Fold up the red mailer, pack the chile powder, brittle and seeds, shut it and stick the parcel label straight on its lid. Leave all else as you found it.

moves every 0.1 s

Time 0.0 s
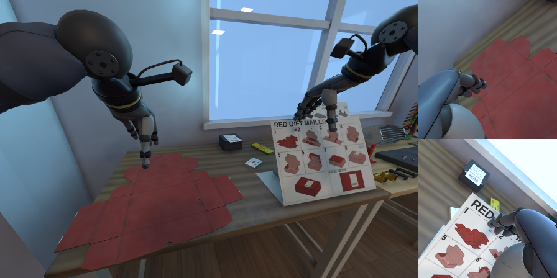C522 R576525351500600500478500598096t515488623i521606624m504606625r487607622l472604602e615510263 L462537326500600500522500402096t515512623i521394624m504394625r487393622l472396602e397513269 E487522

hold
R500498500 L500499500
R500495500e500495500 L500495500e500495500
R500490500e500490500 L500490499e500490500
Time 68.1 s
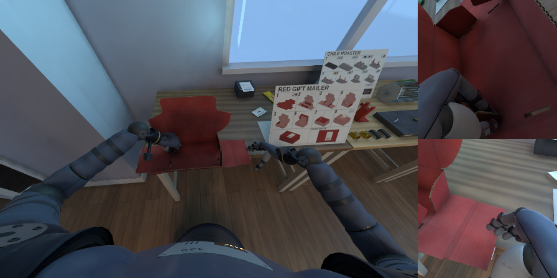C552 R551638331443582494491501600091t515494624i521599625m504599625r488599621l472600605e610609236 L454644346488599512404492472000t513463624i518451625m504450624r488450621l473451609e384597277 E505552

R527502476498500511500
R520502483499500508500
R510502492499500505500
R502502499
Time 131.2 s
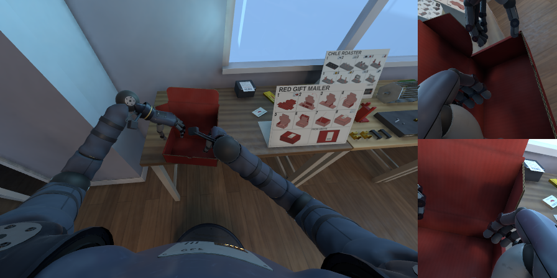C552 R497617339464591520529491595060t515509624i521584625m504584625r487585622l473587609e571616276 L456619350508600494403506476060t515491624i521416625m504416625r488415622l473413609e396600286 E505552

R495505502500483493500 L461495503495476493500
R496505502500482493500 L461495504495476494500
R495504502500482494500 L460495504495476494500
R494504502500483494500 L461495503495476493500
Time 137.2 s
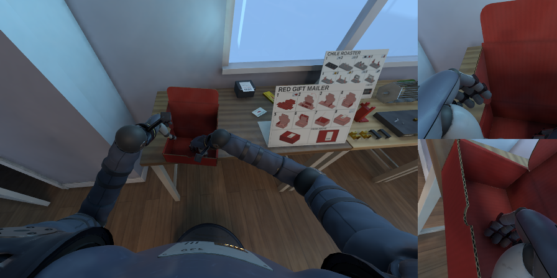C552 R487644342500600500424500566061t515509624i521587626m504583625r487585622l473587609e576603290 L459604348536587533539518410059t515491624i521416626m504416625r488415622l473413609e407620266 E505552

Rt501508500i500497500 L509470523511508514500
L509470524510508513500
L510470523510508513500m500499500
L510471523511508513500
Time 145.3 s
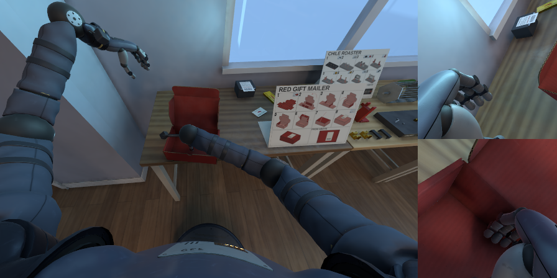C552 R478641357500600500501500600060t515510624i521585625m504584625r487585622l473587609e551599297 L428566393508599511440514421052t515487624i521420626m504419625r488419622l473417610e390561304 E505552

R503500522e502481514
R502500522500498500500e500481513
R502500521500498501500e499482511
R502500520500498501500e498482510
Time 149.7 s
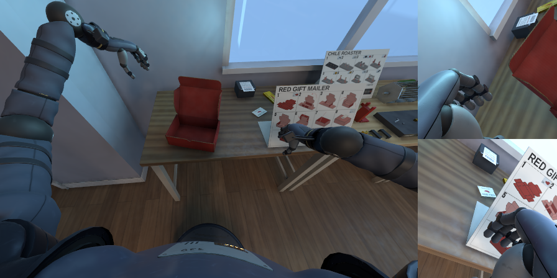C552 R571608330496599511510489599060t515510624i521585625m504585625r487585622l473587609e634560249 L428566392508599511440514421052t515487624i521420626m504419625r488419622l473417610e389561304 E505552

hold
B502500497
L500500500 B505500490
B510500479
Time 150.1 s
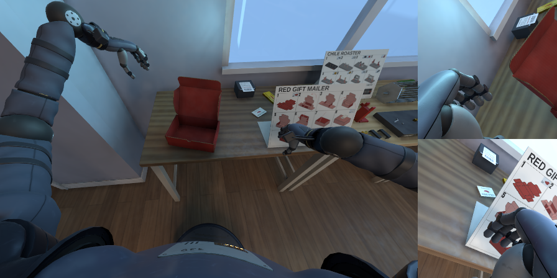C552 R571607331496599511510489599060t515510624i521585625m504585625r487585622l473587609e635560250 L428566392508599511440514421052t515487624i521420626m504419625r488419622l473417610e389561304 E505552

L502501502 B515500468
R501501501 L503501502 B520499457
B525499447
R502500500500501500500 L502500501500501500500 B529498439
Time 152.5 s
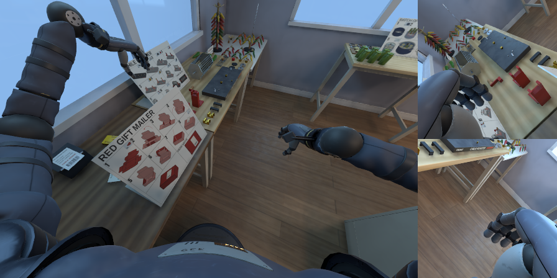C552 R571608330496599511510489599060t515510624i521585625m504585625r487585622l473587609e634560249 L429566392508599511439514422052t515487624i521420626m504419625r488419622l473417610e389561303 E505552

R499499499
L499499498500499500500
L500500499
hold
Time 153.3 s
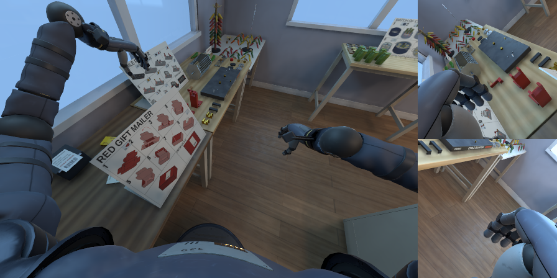C552 R571608330496599511510489599060t515510624i521585625m504585625r487585622l473587609e634560249 L428566392508599511440514421052t515487624i521420626m504419625r488419622l473417610e389561304 E505552

L495510501500497500500t500504500i500495500m500496500r500496500l500496500 B500500500
L489523502499495500500t500513500i500487500m500487500r500487500l500489498
L483536503498492500500t500521500i500479500m500480500r500483499l500483495
L478545504498489500500t500521499i500479499m500479500r500482500l500486494
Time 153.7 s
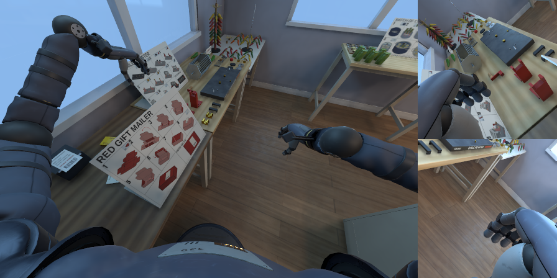C552 R571608330496599511510489599060t515510624i521585625m504585625r487585622l473587609e634560249 L425573393508599510444513418067t515494624i521411626m504412626r488411622l472409609e387564301 E505552

L474552504498487500500l500491496
L474555504498486500500r500493500l499493496
L474556505499486501500r500495500l499495497
L474556505499487501500
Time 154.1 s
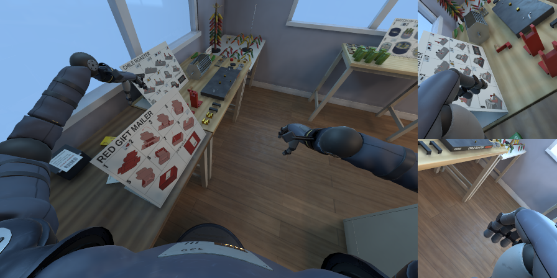C552 R571608330496599511510489599060t515510624i521585625m504585625r487585622l473587609e634560249 L413598395505599509464510407096t515512623i521395625m504394625r488395622l472396603e384573294 E505552

L474556504498487500500r500498500
L477555504498488500500e501513494
L483548503499491501500
L490539502500495501500
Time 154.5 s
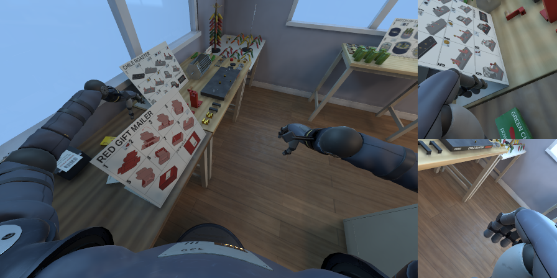C552 R571608330496599511510489599060t515510624i521585625m504585625r487585622l473587609e634560249 L403621397504600507480507402096t515512623i521395625m504394625r488393622l472396602e384579292 E505552

L496529501500498500500
L498521500500499500500
L500511500
hold
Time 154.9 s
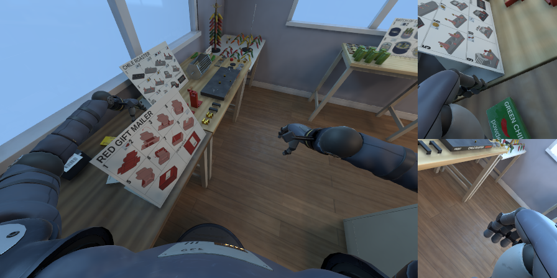C552 R571608330496599511510489599060t515510624i521585625m504585625r487585622l473587609e634560249 L402631397504600506482507402096t515512623i521395625m504394625r488393622l472396602e386582291 E505552

hold
hold
L499510499500501500500
L499522499500503500500
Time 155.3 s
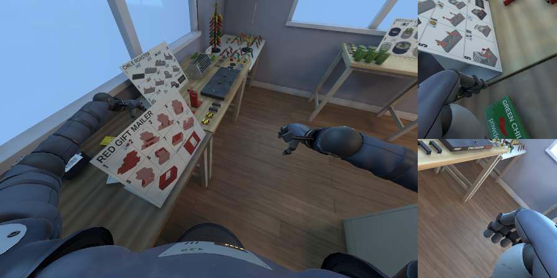C552 R571608330496599511510489599060t515510624i521585625m504585625r487585622l473587609e634560249 L402634397504600506481507402096t515512623i521395625m504394625r488393622l472396602e386583292 E505552

L499527499
L500524499500501500500
L500519499
L500513500
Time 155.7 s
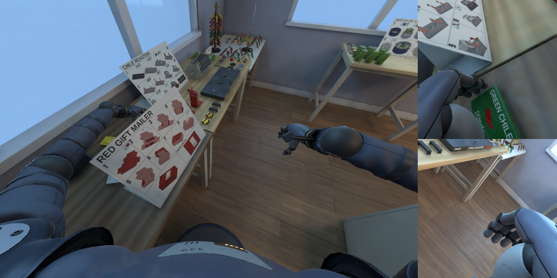C552 R571608330496599511510489599060t515510624i521585625m504585625r487585622l473587609e634560249 L401644397504600506479507403096t515512623i521395625m504394625r488393622l472396602e389587292 E505552

L500507500
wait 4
Lt500501500
L499501500
hold
hold
hold
Lt500493502i500505501m500505500r500505500l500503502
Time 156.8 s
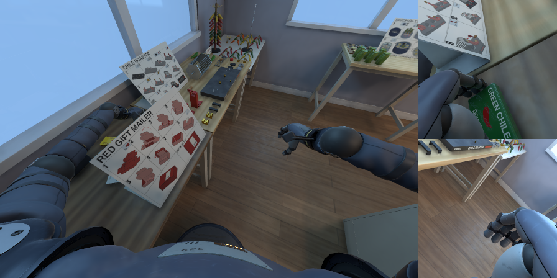C552 R571608330496599511510489599060t515510624i521585625m504585625r487585622l473587609e634560249 L401645397504600506479507402096t515513623i521395625m504394625r488393622l472396602e389587292 E505552

L500500500
Li499500500
Lt500498501m500505500r500504500
Lm500505500r500504500l500502501
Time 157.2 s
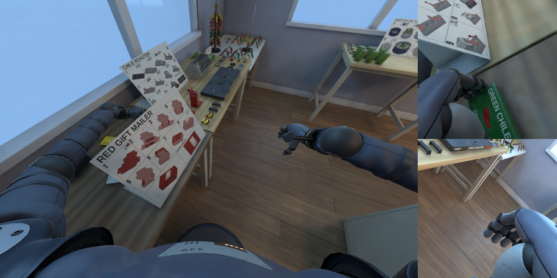C552 R571608330496599511510489599060t515510624i521585625m504585625r487585622l473587609e634560249 L401645397504600506479507402096t515511623i521396625m504400625r488399622l472399604e389587292 E505552

Lt500496501m501500500r500504500l500504502
Lt500490503i500503501m501500500
Lt500484504i500506502m500501501r500501500
Lt500482504i500507502m500504500r500502500
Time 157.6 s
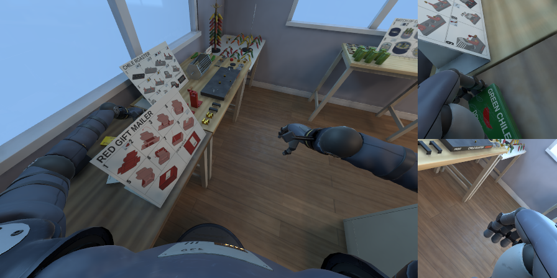C552 R571608330496599511510489599060t515510624i521585625m504585625r487585622l473587609e634560249 L401645397504600506479507402095t515509624i520398625m504400625r487401622l472402606e389587292 E505552

hold
Lt500484503i500507502r500504501
hold
Lt499485503
Lr500503500
hold
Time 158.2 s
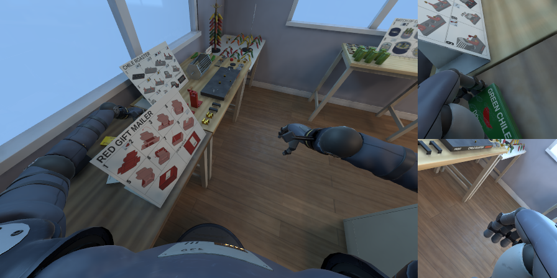C552 R571608330496599511510489599060t515510624i521585625m504585625r487585622l473587609e634560249 L401645397504600506479507402094t515508624i520398625m504400625r487400622l472402606e389587292 E505552

L500497500
L500488500
L501475500r501504501
L502462500
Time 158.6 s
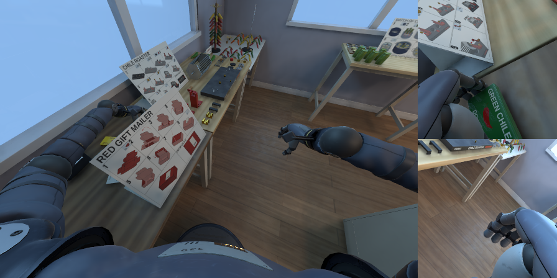C552 R571608330496599511510489599060t515510624i521585625m504585625r487585622l473587609e634560249 L402640396504600506479507402093t515508624i520398625m504400625r487400621l472402606e388586291 E505552

L506453498
L512447496
L517445494499500499500e490480501
L522446492
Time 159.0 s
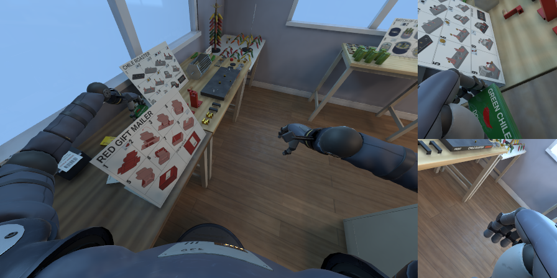C552 R571608330496599511510489599060t515510624i521585625m504585625r487585622l473587609e634560249 L406618395504600506479507402093t515508624i520398625m504400625r488400622l472402606e383578291 E505552

L525447491498499499500
L526447491
L526447492
L526448491498500499500
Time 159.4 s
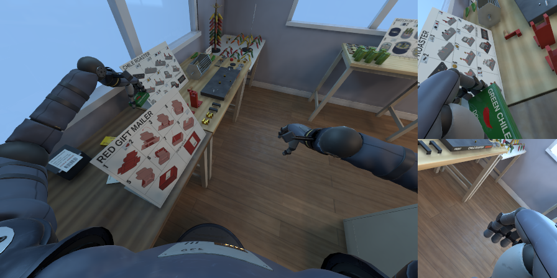C552 R571608330496599511510489599060t515510624i521585625m504585625r487585622l473587609e634560249 L417595391505600505480506402093t515508624i521398625m504400625r488400622l472402606e383572294 E505552

L525448491
L525447491499500499500
L525450492499499499500
L523454493e511479516
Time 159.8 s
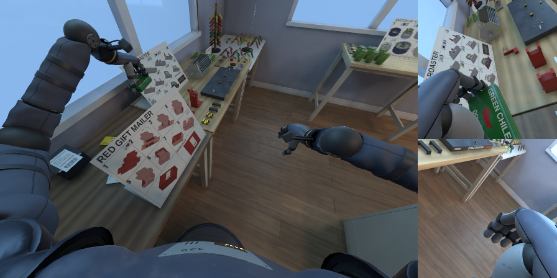C552 R571608330496599511510489599060t515510624i521585625m504585625r487585622l473587609e634560249 L428573387506600503481504402093t515508624i520398625m504400625r488400622l472402606e387565300 E505552

L519462494498500500500
L514470495
L509481497
L503492498500500499500
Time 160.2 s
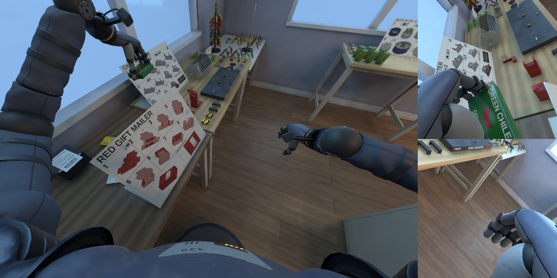C552 R571608330496599511510489599060t515510624i521585625m504585625r487585622l473587609e634560249 L434560385506600501481502402093t515508624i521398625m504400625r488400622l472402606e390558305 E505552

hold
hold
hold
B499500502
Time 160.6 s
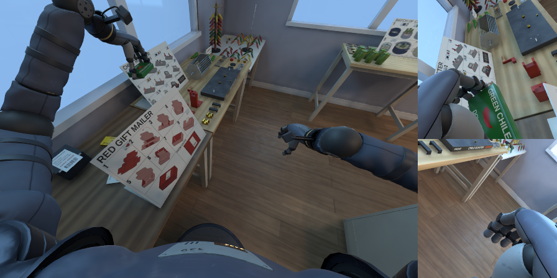C552 R571608330496599511510489599060t515510624i521585625m504585625r487585622l473587609e634560249 L434560385507600501481503402093t515508624i521398625m504400625r488400622l472402606e391558305 E505552

B495500509
B489500519
B483500530
R498498498 L497498497 B478499539
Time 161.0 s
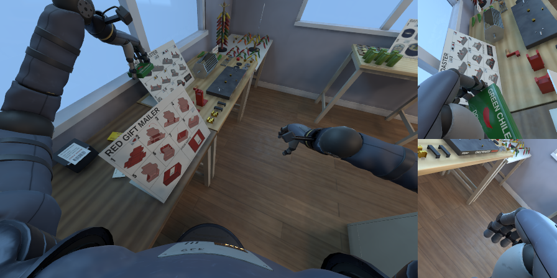C552 R571608330496599511510489599060t515510624i521585625m504585625r487585622l473587609e634560249 L434560385507600501481502402093t515508624i521398625m504400625r488400622l472402606e390558305 E505552

B473499547
Lt500487503r500503501 B468499554
R500500499 B464498561
R499499499 L500498498 B461498569
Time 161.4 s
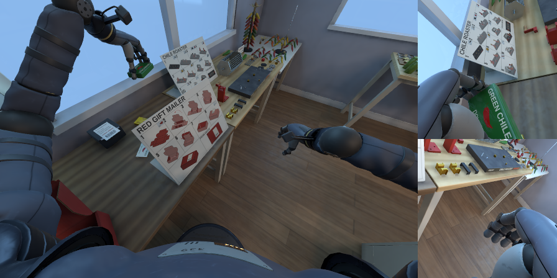C552 R571608330496599511510489599060t515510624i521585625m504585625r487585622l473587609e634560249 L434560385507600501481502402094t515509624i521398625m504400625r488400622l472402606e390558305 E505552

B458497573
L499499498 B456497577
B455497579
R501500499 B454497580
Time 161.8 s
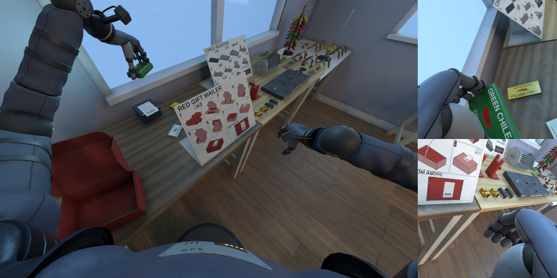C552 R571608330496599511510489599060t515510624i521585625m504585625r487585622l473587609e634561250 L434560385507600501481503402094t515508624i520398625m504400625r487400622l472402606e391558305 E505552

B454497580
B455497579
B457497576
B460497572
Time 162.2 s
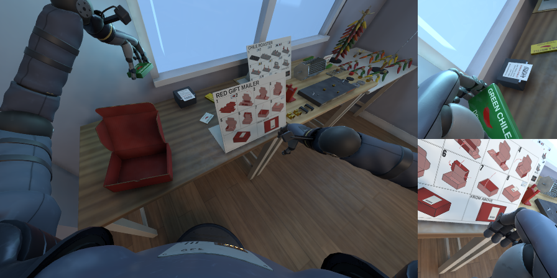C552 R571608331496599511510489599060t515510624i521585625m504585625r487585622l473587609e634561250 L434560385507600501481503402094t516508624i520398625m504400625r487400622l472402606e390558305 E505552

B463497566
B466498558
B470498550
R502500500 B475498543
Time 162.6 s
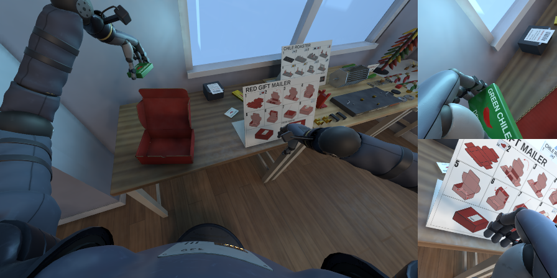C552 R571608331497599511510489599060t515510624i521585625m504585625r487585622l473587609e634561250 L434560385507600501481503402094t516508624i520398625m504400625r487400622l472402606e390558305 E505552

L502500501 B481499534
B486499523
R502501501 B492499514
R502501500 L503500502
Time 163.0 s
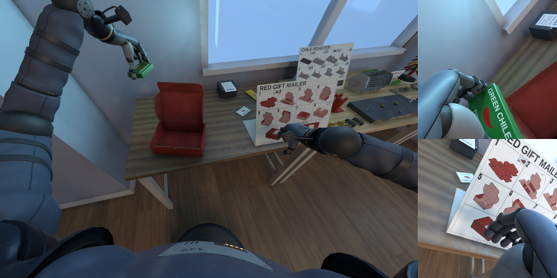C552 R571607331496599511510489599060t515510624i521585625m504585625r487585622l473587609e634561250 L434560385507600502481503402094t516508624i520398625m504400625r487400622l472402606e390558305 E505552

hold
hold
hold
hold
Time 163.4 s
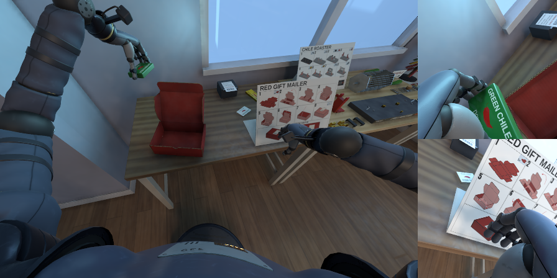C552 R571608330496599511510489599060t515510624i521585625m504585625r487585622l473587609e634560249 L435560385507600501481502402094t516508624i520398625m504400625r487400622l472402606e390558305 E505552

hold
hold
hold
L506508495500496500500t499487503m501505501r500502500 B500500500
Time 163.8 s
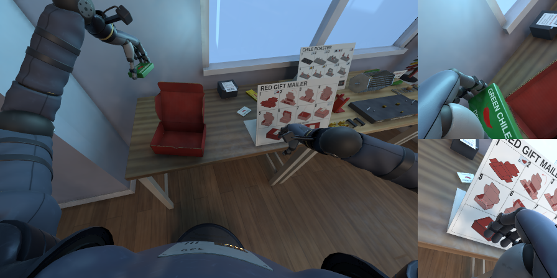C552 R571608330496599511510489599060t515510624i521585625m504585625r487585622l473587609e634560249 L435560385507600501481503402094t516508624i520398625m504400625r487400622l472402606e391558305 E505552

L512518489500492500500
L519530482501488501500
L524538477501484501500
L528545474501481501500
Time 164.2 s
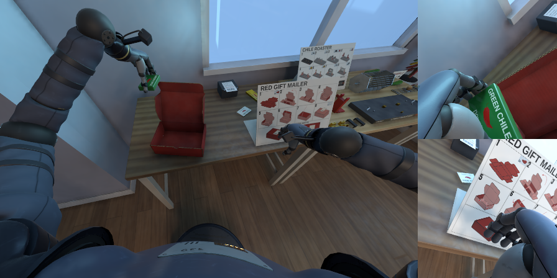C552 R571608330496599511510489599060t515510624i521585625m504585625r487585622l473587609e634560249 L442572378505600504499504400094t515509624i521398625m505400626r487400622l472402606e389565303 E505552

L530548473500480501500
L530551474500482501500
L527552477501485501500
L523555481501490501500e511526497
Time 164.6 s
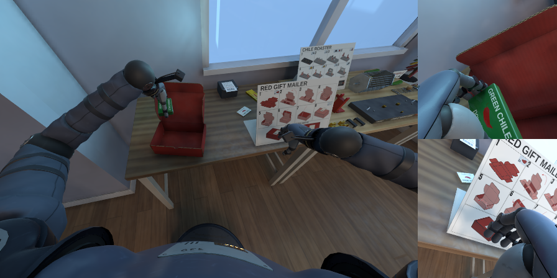C552 R571608330496599511510489599060t515510624i521585625m504585625r487585622l473587609e634560249 L454594367503600506525506403094t515508624i521398625m505400626r487400622l472402606e393576302 E505552

L518556485500494501500e509524495
L513550490500498501500e507521494
L509540493500500501500e505517493
L507529495500501501500e503512495
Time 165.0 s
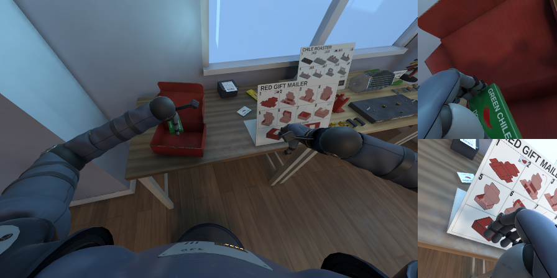C552 R571608330496599511510489599060t515510624i521585625m504585625r487585622l473587609e634560249 L460615362501600507530506405094t515508624i521398625m505400626r487400622l472402606e396585299 E505552

L505521497
L502511498
L500503500
hold
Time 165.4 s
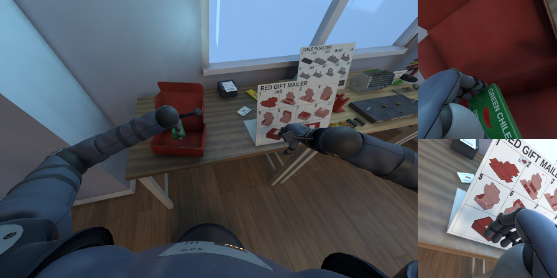C552 R571607330496599511510489599060t515510624i521585625m504585625r487585622l473587609e634560249 L462620362500600507529507405094t515508624i521398625m505400626r487400622l472402606e397587299 E505552

hold
L500508500
L500518500
L500528500
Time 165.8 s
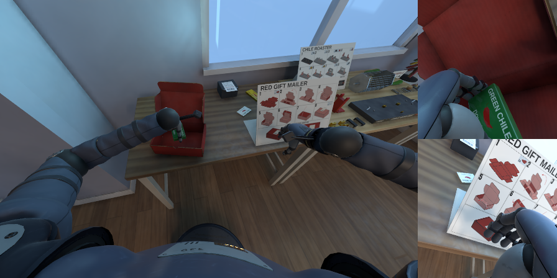C552 R571607330496599511510489599060t515510624i521585625m504585625r487585622l473587609e634560249 L461624362500600507529506405094t515508624i521398625m505400626r487400622l472402606e397589298 E505552

L500533500
L500533499i499506501r500503501
L500528499
L500521500e501505496
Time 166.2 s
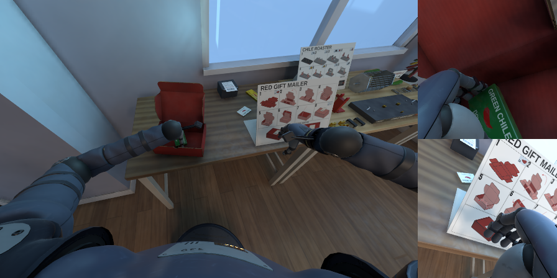C552 R571607330496599511510489599060t515510624i521585625m504585625r487585622l473587609e634560249 L461638362500600507529506405094t515509624i520398625m505400626r487400622l472402606e398594294 E505552

L500516500e501502498
L500511500
L500508499t501486503m500503500r500501500
L500504500
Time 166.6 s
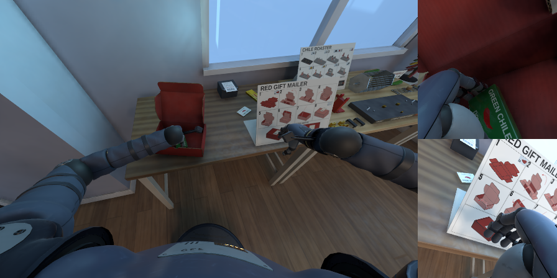C552 R571608330496599511510489599060t515510624i521585625m504585625r487585622l473587609e634561249 L461644362500600507529507405094t515509624i520399626m505401626r487401622l472402606e398595293 E505552

hold
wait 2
Lt500493502i500502501m500502500
Lt500501500i500499500m501500500r500499500
Lt500501500i500498500m500498500r500498500l500499499
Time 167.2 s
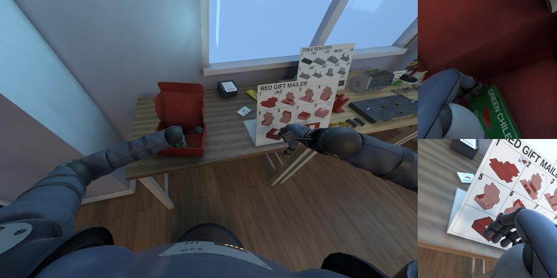C552 R571608330496599511510489599060t515510624i521585625m504585625r487585622l473587609e634561249 L461644362500600507529507405096t516511624i520398625m505400626r487400622l472402606e398596293 E505552

Lt500502499m500497500r500497500l500498499
Lm500497500r500497500l500497499
Lt500501500
hold
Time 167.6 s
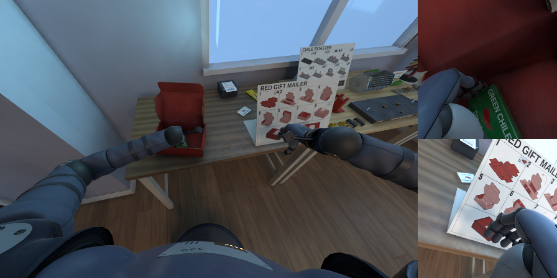C552 R571608330496599511510489599060t515510624i521585625m504585625r487585622l473587609e634561249 L461644362500600507529507405096t516512623i520398625m505397626r487397622l472400605e398596293 E505552

hold
Li500498499
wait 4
Li500496498
hold
Li500495498
hold
hold
hold
Li501495498
hold
hold
Li500498499
Li500499500
hold
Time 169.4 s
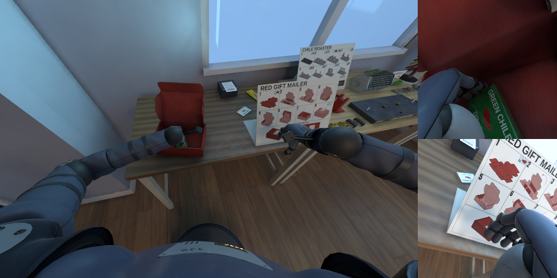C552 R571608330496599511510489599060t515510624i521585625m504585625r487585622l473587609e634561249 L461644362500600507529507405096t516513623i520398625m505397626r487397622l472401605e398596293 E505552

hold
hold
hold
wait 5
L500491500
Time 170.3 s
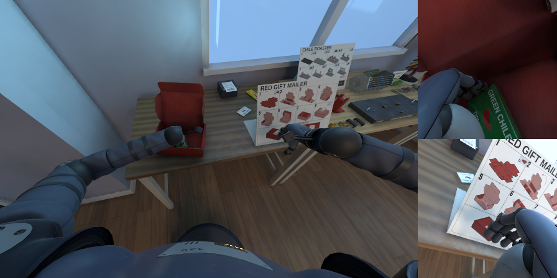C552 R571608330496599511510489599060t515510624i521585625m504585625r487585622l473587609e634561249 L461644362500600507529507405096t516513623i520397625m505397626r487397622l472401605e398596293 E505552

L500479500
L500464500i500499500m500497500r500497500l500496498
L499453500
L493445500500504500500i501498499r500497499l500496498e489476509
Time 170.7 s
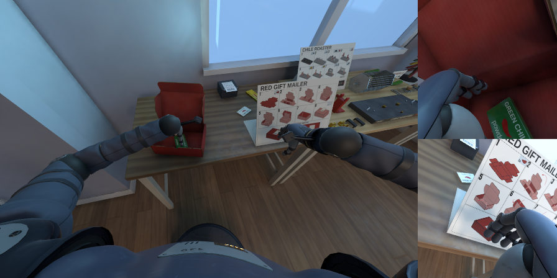C552 R571608330496599511510489599060t515510624i521585625m504585625r487585622l473587609e634561249 L461627362500600507529507404096t516513623i520397625m505395626r487394622l472397603e397592296 E505552

L485441500500508500500m499499499e480470504
L475443501500514500500l500499499e470467494
L468446502499519500500e464465485
L463448502499522500500m500499500
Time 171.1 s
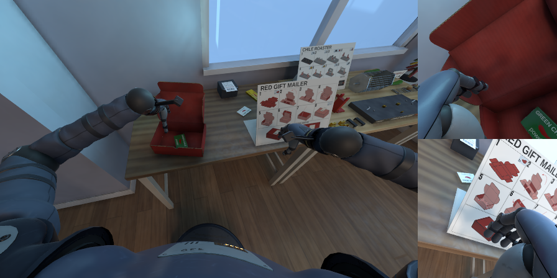C552 R571608330496599511510489599060t515510624i521585625m504585625r487585622l473587609e634560249 L450603362502600506506506400096t516513623i521398626m504394625r487393621l473399604e385578294 E505552

L463448502500523500500
L463448502500522499500
L463449502499522499500l499496498
L465452502499521500500
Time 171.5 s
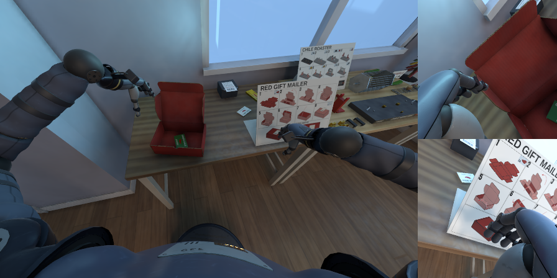C552 R571608330496599511510489599060t515510624i521585625m504585625r487585622l473587609e634560249 L434581363504600505473506404096t516513623i521398626m504393625r487393621l473398603e373564285 E505552

L469457502500519500500
L476466502500515499500
L483475501500511499500
L491487501
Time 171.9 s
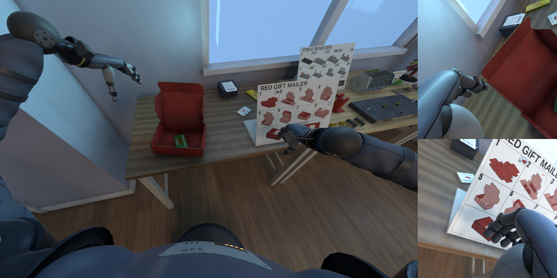C552 R571608330496599511510489599060t515510624i521585625m504585625r487585622l473587609e634560249 L425567364506600504454507411096t516513623i521398626m504393625r487393621l472395602e371559283 E505552

hold
hold
hold
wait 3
L500501500
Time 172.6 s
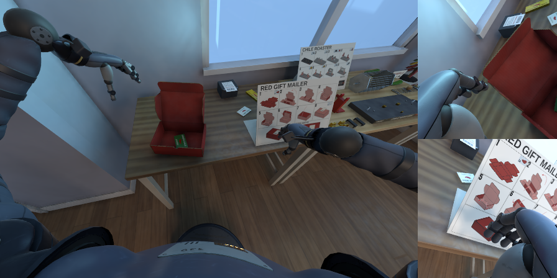C552 R571608330496599511510489599060t515510624i521585625m504585625r487585622l473587609e634560249 L425567364506600504455506411096t516513623i521398626m504393625r487393621l472395602e371559283 E505552

hold
hold
hold
B501500498
B505500491
